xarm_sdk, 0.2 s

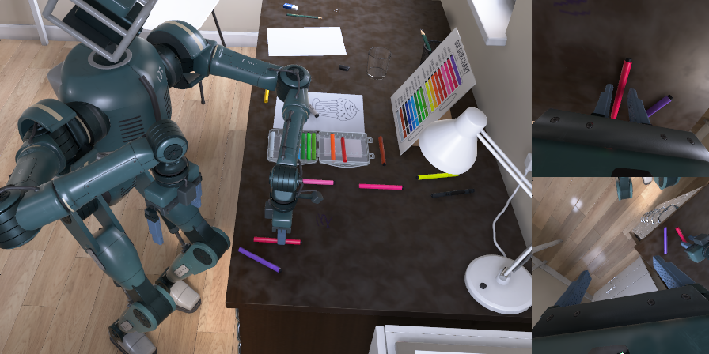R 400 -221 1064, -1 -1 -100, 0 100 -1, 110. L 477 68 779, 0 0 -100, 48 -88 0, 27. Base. Camera 972 -772 1937, -39 60 -70, 83 55 1
right.set_servo_cartesian([400.2, -221.2, 1064.0, -179.6, -0.5, 180.0])
right.set_gripper_position(850)
left.set_servo_cartesian([477.0, 68.1, 778.7, -179.9, 0.2, 28.6])
left.set_gripper_position(208)
base.move(0.0, 0.0, 0.0)

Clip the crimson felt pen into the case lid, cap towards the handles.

right.set_servo_cartesian([400.2, -221.3, 1064.0, -179.6, -0.5, 180.0])
left.set_servo_cartesian([478.8, 69.2, 766.7, -180.0, 0.1, 28.6])
